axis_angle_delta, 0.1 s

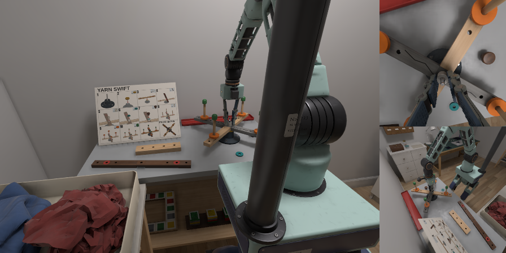R 514 -13 102, 0 0 -100, 0 -100 0, 23. Base. Camera -299 287 487, 89 -11 -44, -14 -99 -3

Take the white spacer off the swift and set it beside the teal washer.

position: 0.0 0.0 0.7; gripper: 1.5
base: 0.0 0.0 0.0
